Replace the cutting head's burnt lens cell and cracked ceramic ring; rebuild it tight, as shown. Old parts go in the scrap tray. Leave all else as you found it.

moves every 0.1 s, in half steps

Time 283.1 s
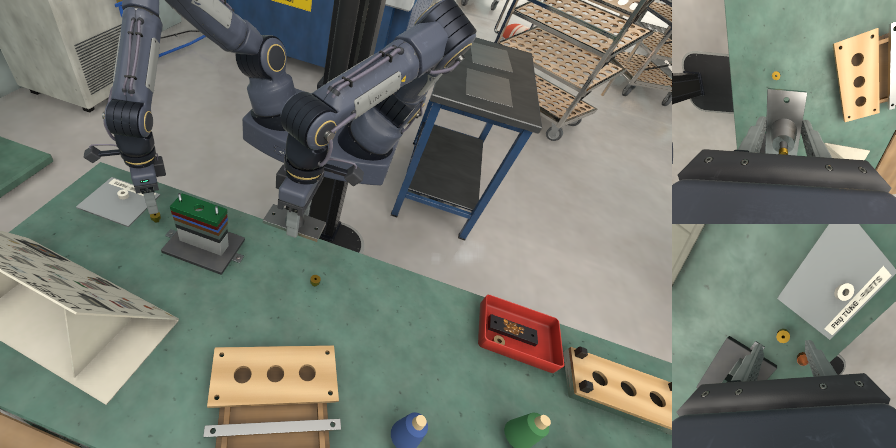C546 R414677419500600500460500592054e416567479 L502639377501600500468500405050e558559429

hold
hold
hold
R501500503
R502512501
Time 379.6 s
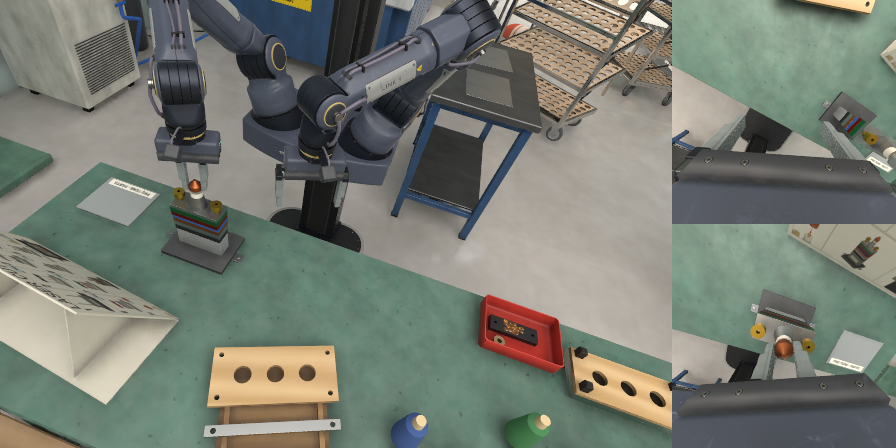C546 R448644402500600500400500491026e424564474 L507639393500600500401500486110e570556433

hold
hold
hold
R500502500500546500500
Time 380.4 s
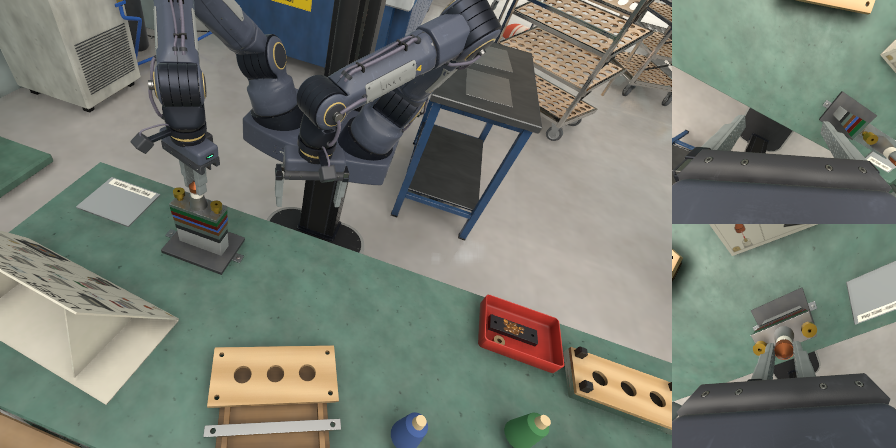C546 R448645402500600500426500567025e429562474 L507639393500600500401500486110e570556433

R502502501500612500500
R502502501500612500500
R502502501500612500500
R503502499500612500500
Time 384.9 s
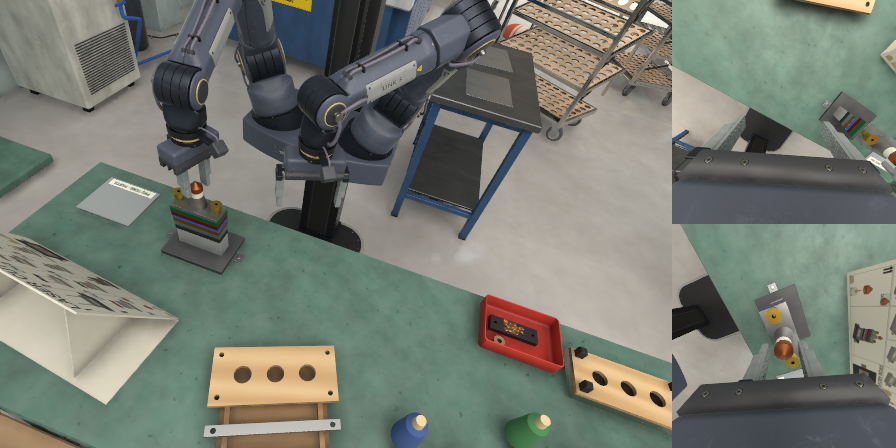C546 R448645402500600500452500412040e463552470 L507639393500600500401500486110e570556433

R499500502500390500500
R501498503500388500500
R501498503500388500500
R501498503500390500500
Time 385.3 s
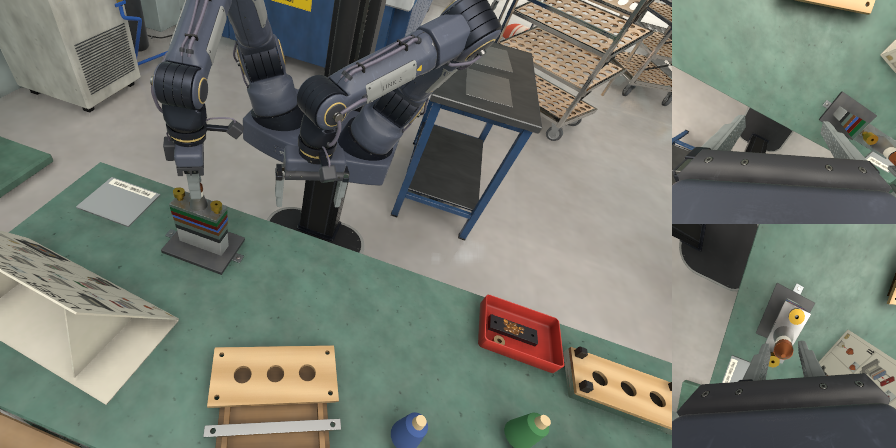C546 R448645402500600500541500409040e454552472 L507639393500600500401500486110e570556433

R501498503500390500500
R499498502500390500500
R501500503500388500500
R502500501500386500500
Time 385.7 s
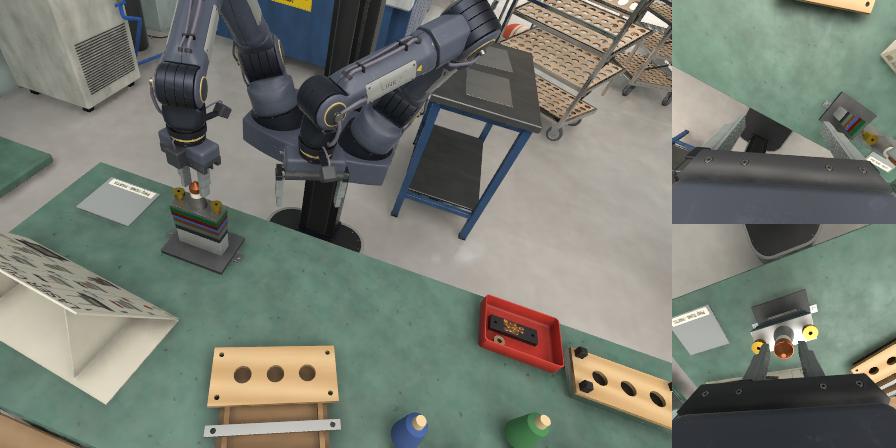C546 R448645402500600500591500458040e449553473 L507639393500600500401500486110e570556433

R501498503500388500500
R499498502500390500500
R501498503500390500500
R502500501500390500500
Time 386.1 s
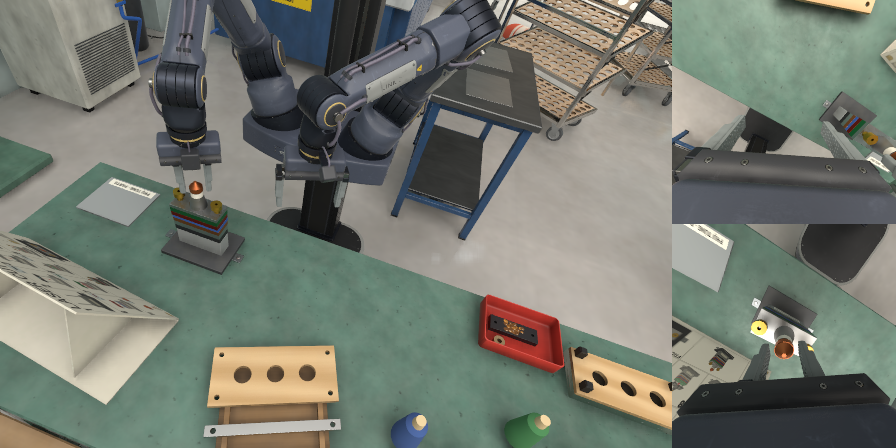C546 R448645402500600500593500537040e443554473 L507639393500600500401500486110e570556433

R501498503500388500500
R499498502500390500500
R499498502500390500500
R502500501500388500500
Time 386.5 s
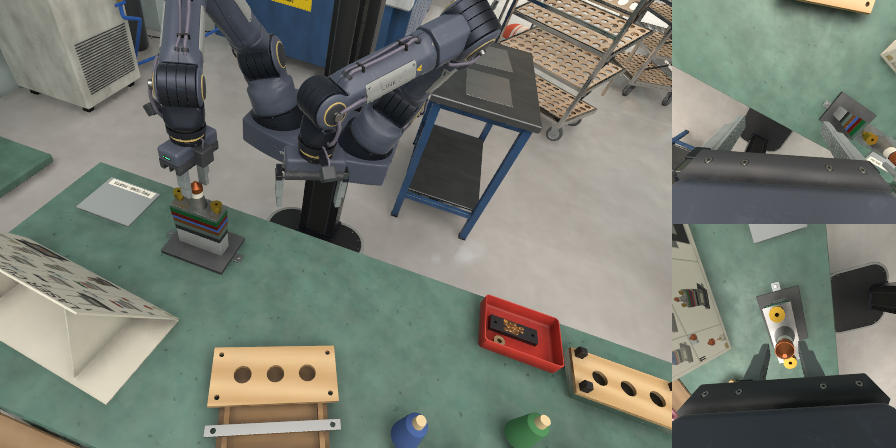C546 R448645402500600500537500593040e438557474 L507639393500600500401500486110e570556433

R502500501500388500500
R501498503500388500500
R501498503500390500500
R501500503500388500500
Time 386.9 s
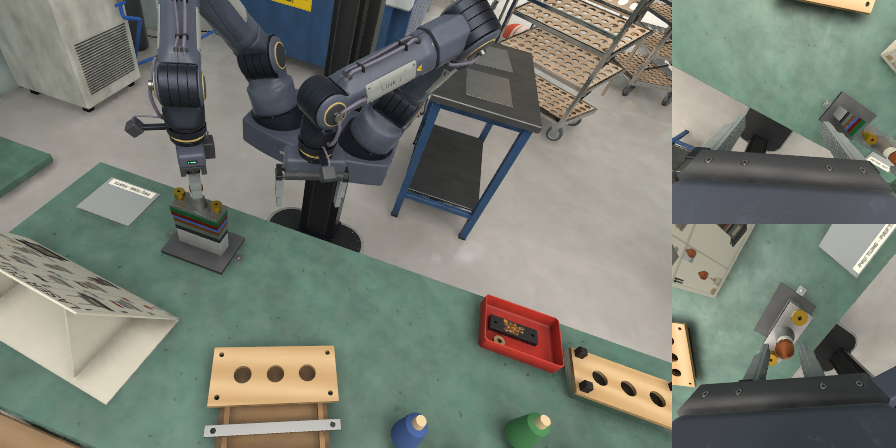C546 R448645402500600500458500591040e433559474 L507639393500600500401500486110e570556433

R501500503500388500500
R501500503500386500500
R502498501498388499500
R502498501500388500500
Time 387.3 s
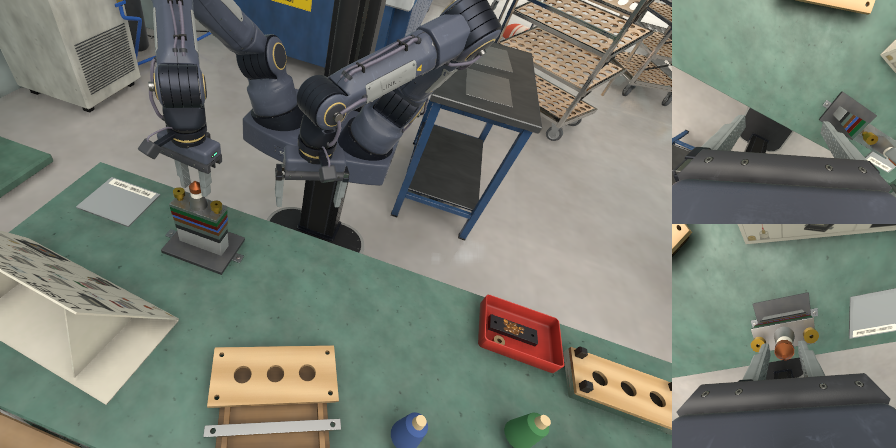C546 R448645401500600500405500531040e428562473 L507639393500600500401500486110e570556433

R499498502500394500500
R499500502500434500500
hold
R503498502500496500500
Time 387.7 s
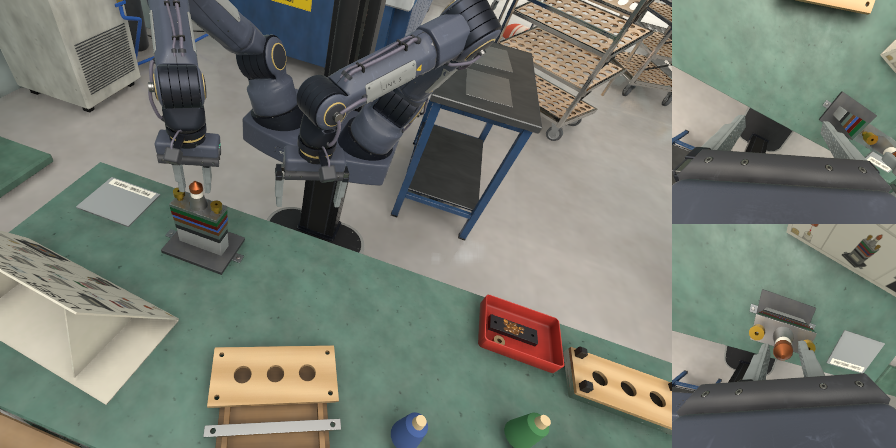C546 R447645402500600500400500491040e425564473 L507639393500600500401500486110e570556433

hold
hold
R501498503500502500460
hold
hold
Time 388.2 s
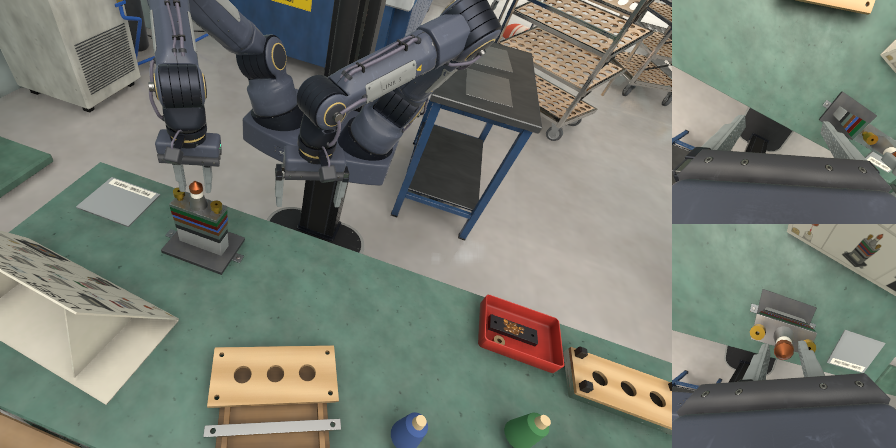C546 R448645402500600500400500492040e425564473 L507639393500600500401500486110e570556433

hold
hold
hold
hold
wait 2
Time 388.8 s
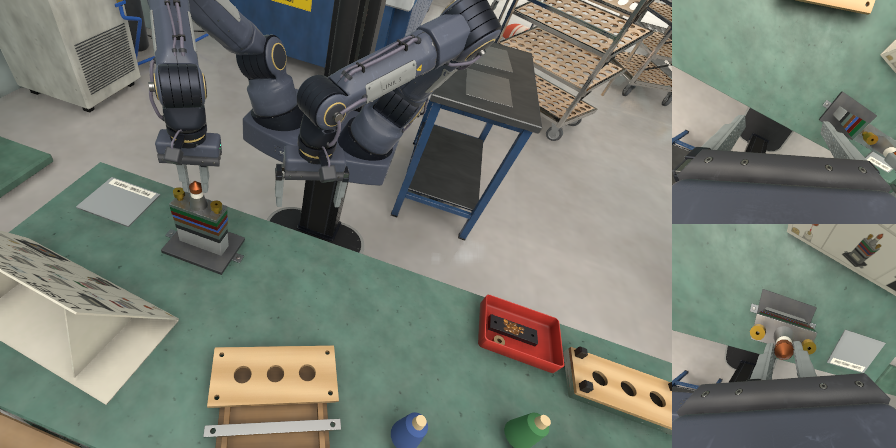C546 R448645402500600500400500492027e425564473 L507639393500600500401500486110e570556433

hold
R500498500500506500500
R500498500500544500500
R500500500498584499500
R500500500498604499500
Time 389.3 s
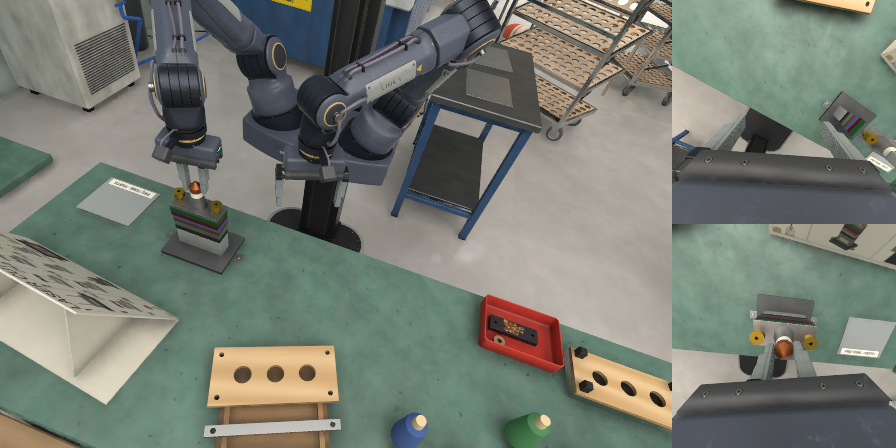C546 R448645402500600500402500521027e427563473 L507639393500600500401500486110e570556433

R500500500500610500500
R500498500500608500500
R500498500499608502500
R502498501499610502500
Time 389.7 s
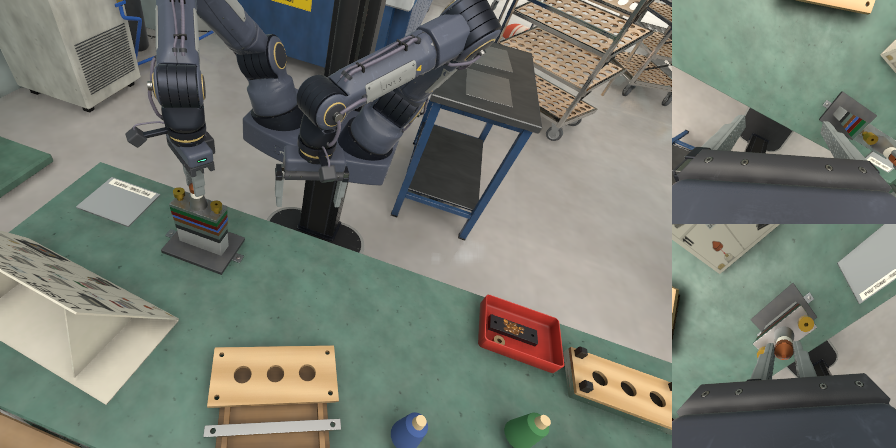C546 R448645402500600500447500585027e431560474 L507639393500600500401500486110e570556433

R502498501499610502500
R502498501500610500500
R502498501500606500500
R500498500500608500500
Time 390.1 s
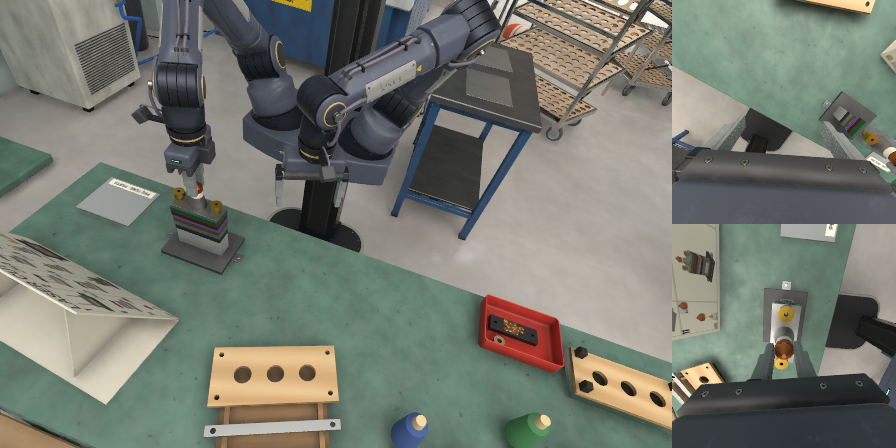C546 R448645402500600500524500597027e436557474 L507639393500600500401500486110e570556433

R500498500500608500500
R500498500500610500500
R500498500500610500500
R501498498500608500500
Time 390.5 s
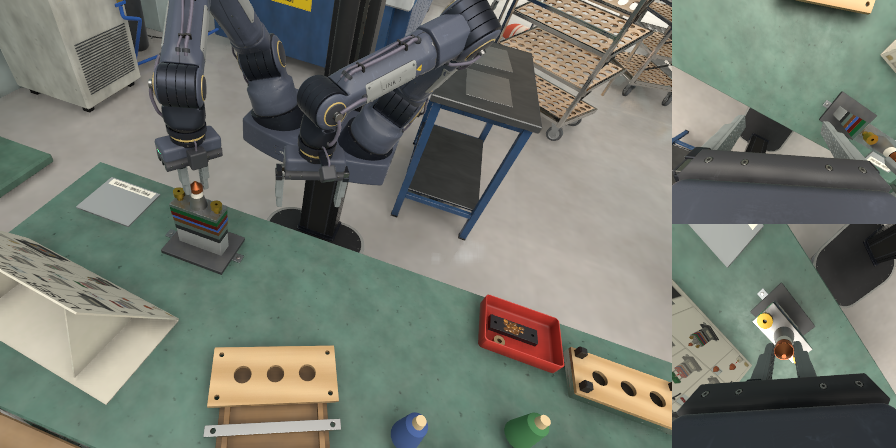C546 R448646402500600500586500551027e441555473 L507639393500600500401500486110e570556433

R501498498500608500500
R501498498500608500500
R500498500500608500500
R500498500499608502500
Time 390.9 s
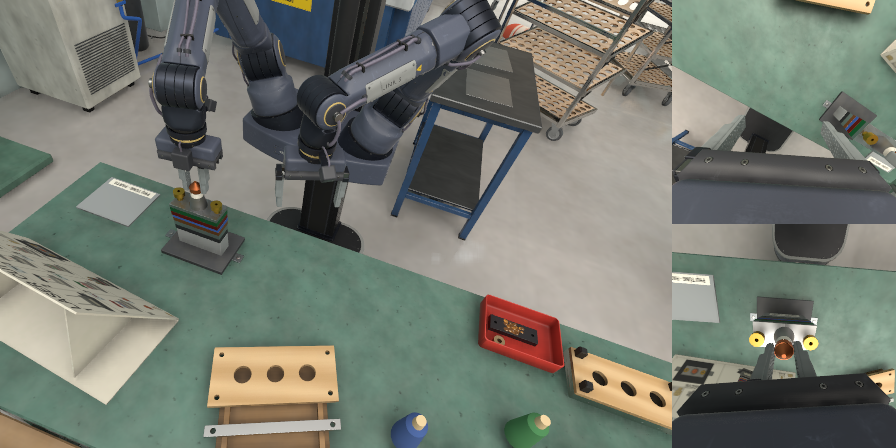C546 R448646402500600501597500474027e447554473 L507639393500600500401500486110e570556433

R500498500499608502500
R500498500499610502500
R500498500499608502500
R500498500499608502500
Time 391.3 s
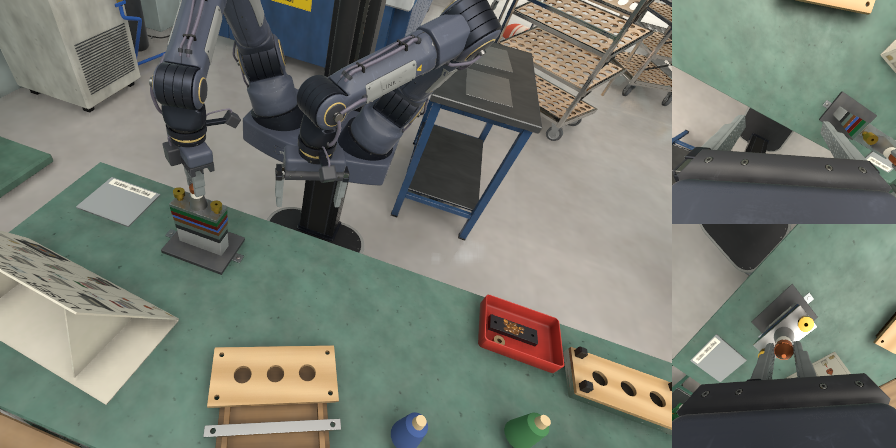C546 R448646402500600500550500413027e453552472 L507639393500600500401500486110e570556433

R500498500499610502500
R500498500500610500500
R500498500500610500500
R500498500499608502500
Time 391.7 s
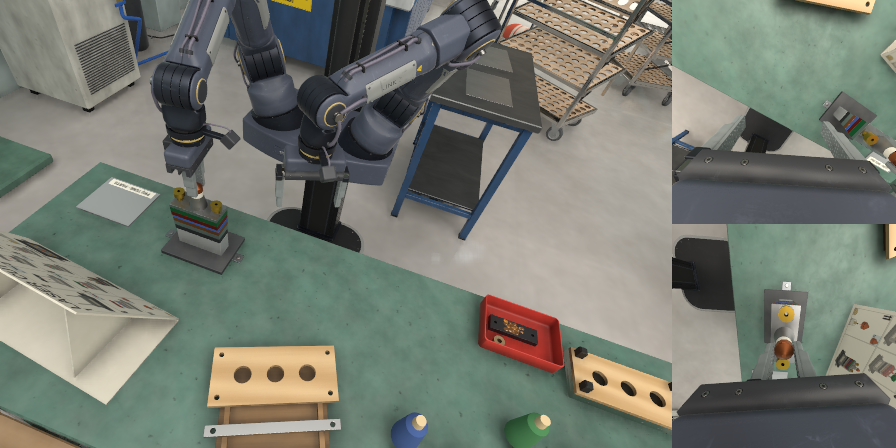C546 R448646402501600500473500404027e460552471 L507639393500600500401500486110e570556433

R500498500501610503500
R500498500500608500500
R500498500500610500500
R500498500500610500500
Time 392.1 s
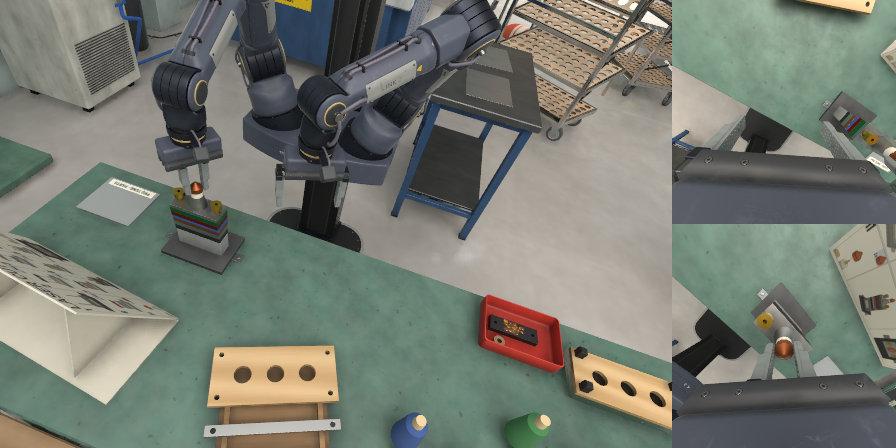C546 R448646402500600500413500451027e467552469 L507639393500600500401500486110e570556433

R500498500500602500500
R500498500500564500500
R500498500499524502500
hold
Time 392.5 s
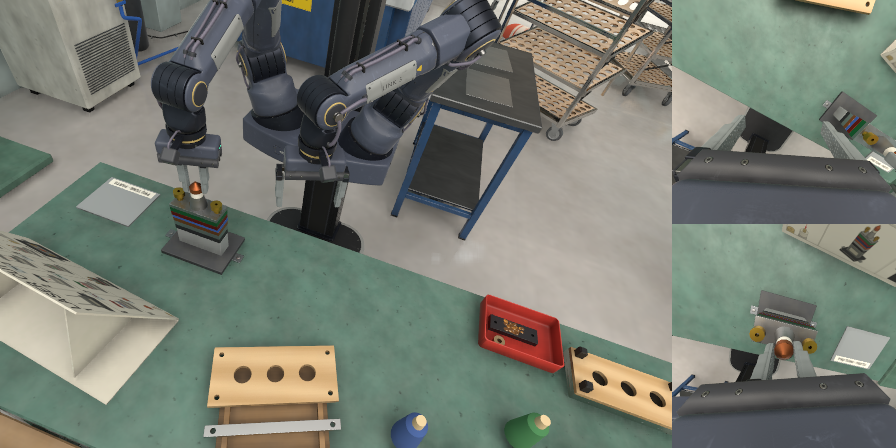C546 R448646402500600501400500499027e472554468 L507639393500600500401500486110e570556433

hold
R500498500500498500514
hold
hold
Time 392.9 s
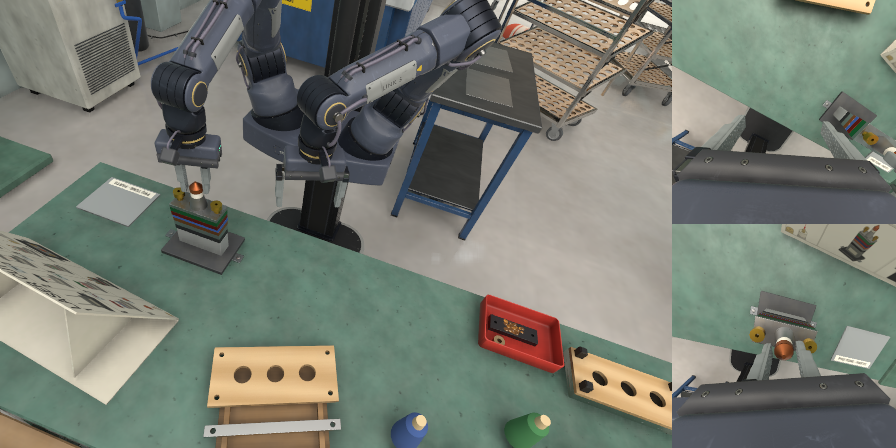C546 R448646401500600501400500499040e472554468 L507639393500600500401500486110e570556433

R501498503
R500500504500492500500
R501500503498454499500
R501498503498412499500
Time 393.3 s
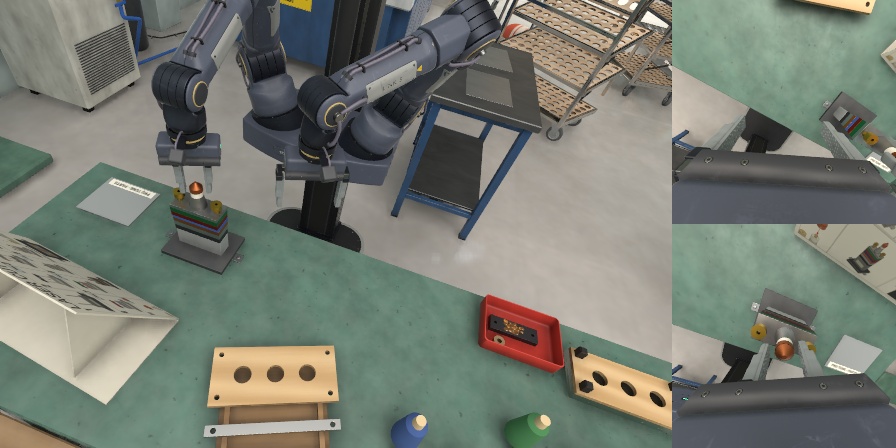C546 R448646401500600500403500477041e471553468 L507639393500600500401500486110e570556433

R498498503500392500500
R501498503500386500500
R501500503500388500500
R501498503500386500500
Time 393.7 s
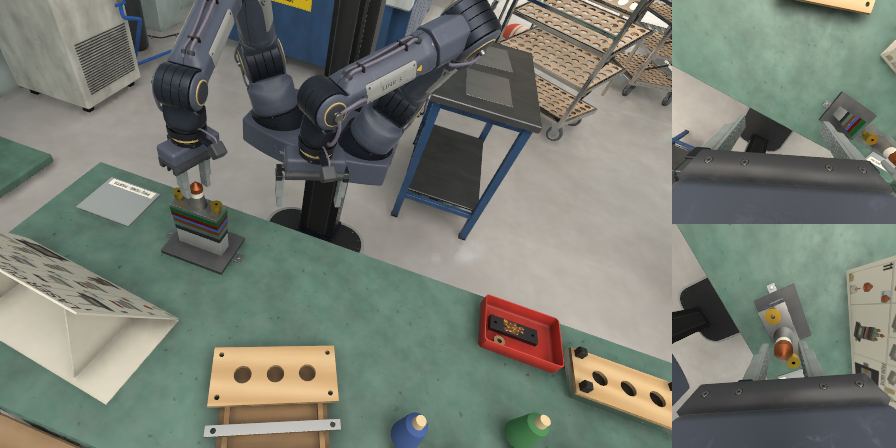C546 R448646402500600500451500413041e463552470 L507639393500600500401500486110e570556433

R499498502500386500500
R499498502500386500500
R499500502500386500500
R501500503500386500500
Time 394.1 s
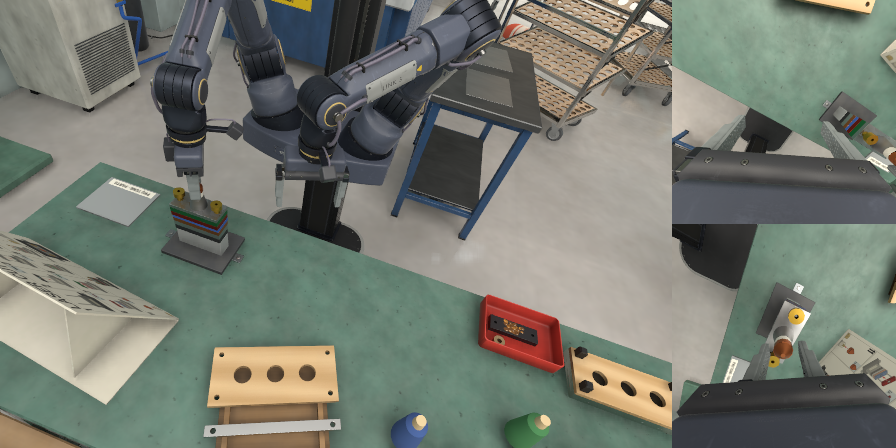C546 R448646401500600500531500405041e456552471 L507639393500600500401500486110e570556433

R501498503501386498500
R501498503501388498500
R501498503500386500500
R501498503500388500500
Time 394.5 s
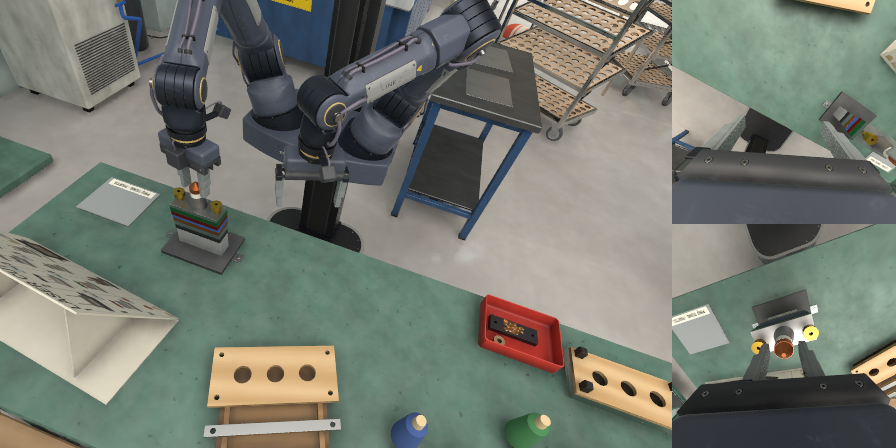C546 R448646402500600500591500459041e449553472 L507639393500600500401500486110e570556433

R501498503500386500500
R502500501500388500500
R502500501500388500500
R501498503501386498500
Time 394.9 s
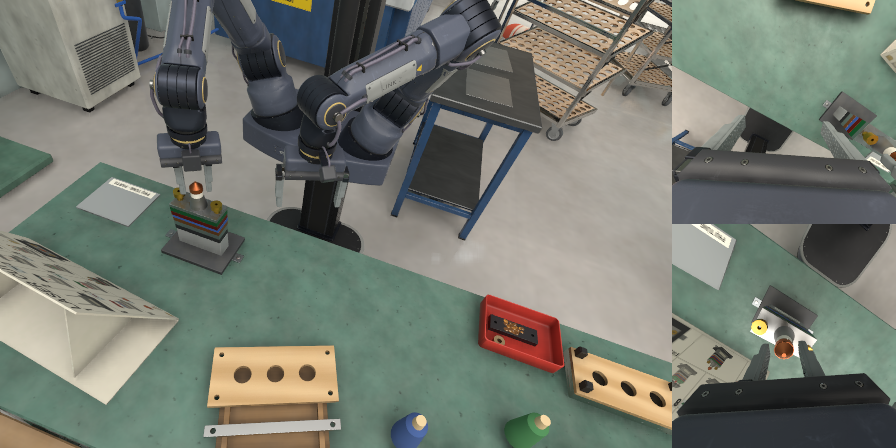C546 R448646401500600500592500539041e443555473 L507639393500600500401500486110e570556433

R501498503501388498500
R501498503500386500500
R502500501498388499500
R499500502500388500500
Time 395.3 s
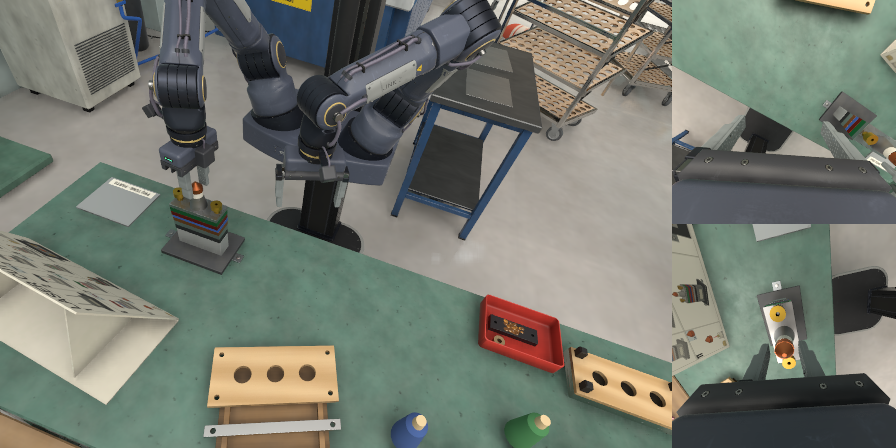C546 R448646402500600500533500594041e437557473 L507639393500600500401500486110e570556433

R499500502500388500500
R501498503500388500500
R501498503500388500500
R502498501500386500500
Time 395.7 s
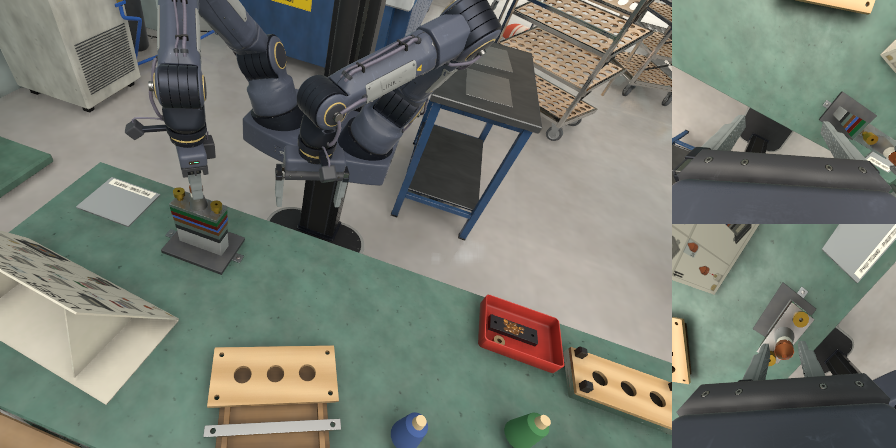C546 R448646402500600500453500588041e432560473 L507639393500600500401500486110e570556433

R502500501500388500500
R501500503498386499500
R501498503498388499500
R501498503500392500500
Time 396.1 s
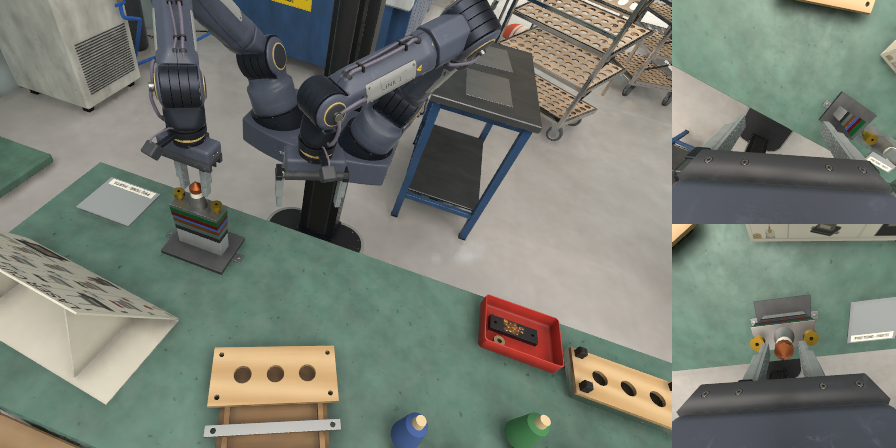C546 R448646402500600500403500526041e427563474 L507639393500600500401500486110e570556433

R501498503500434500500
R502500501500474500500
hold
hold
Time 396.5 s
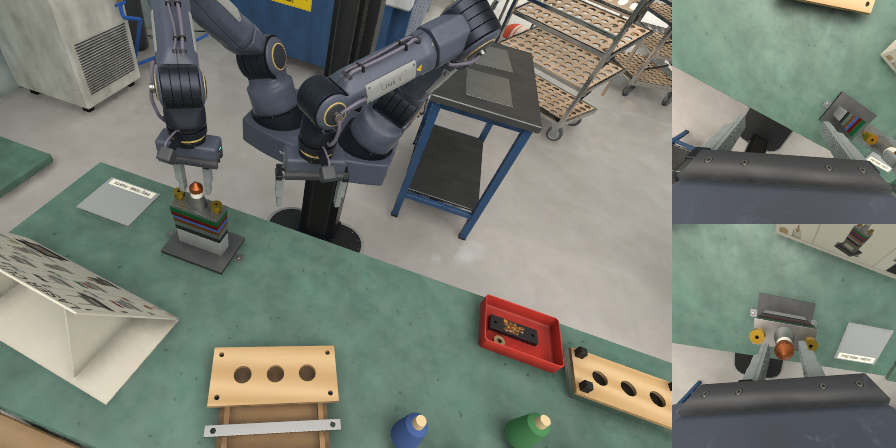C546 R448646402500600500400500505041e426564473 L507639393500600500401500486110e570556433

R499498502500500500460
hold
hold
hold
